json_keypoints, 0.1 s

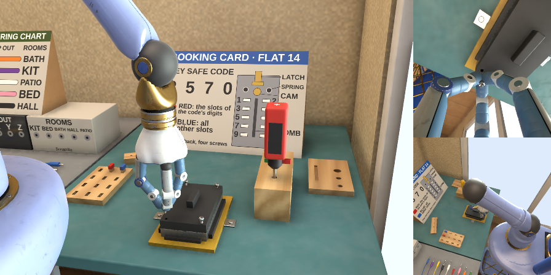R 323 -170 838, -2 1 -100, 0 -100 -1, 0, tips 0 -9 145, 6 3 144, -6 3 144. Base. Camera -249 -402 1197, 90 23 -36, 24 -97 -4
{"arm": {"points": [325.5, -171.1, 957.6, 323.0, -160.0, 837.7, 323.0, -180.0, 837.5], "thumb": [0.0, -8.7, 145.1], "index": [6.5, 3.2, 144.5], "middle": [-5.8, 3.2, 144.4]}, "base": [0.0, 0.0, 0.000]}

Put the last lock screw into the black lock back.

{"arm": {"points": [325.5, -171.0, 952.4, 322.9, -160.1, 832.5, 322.9, -180.1, 832.3], "thumb": [0.0, -1.3, 141.7], "index": [-1.9, -3.2, 138.5], "middle": [3.5, -1.8, 138.5]}}
